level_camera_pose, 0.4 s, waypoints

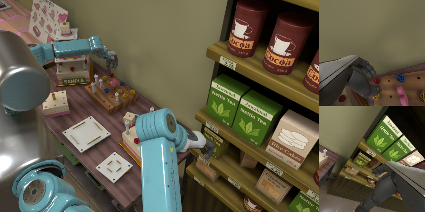R 95 610 440, 0 100 0, 90 0 44, 96, tips 15 -12 123, 21 106 124, 4 106 125. L -230 872 1222, 0 100 -1, -30 -1 -95, 35, tips 15 -22 124, 24 -71 125, 7 -72 125. Base. Camera 1007, 2 68 73, 100 -3 0
R524653360500600500590500544096t500500500i500500500m500500500 L442718555500600499470499405035t500500500i500500500m500500500 B500500500

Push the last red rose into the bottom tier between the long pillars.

L439729565500600500481500402035
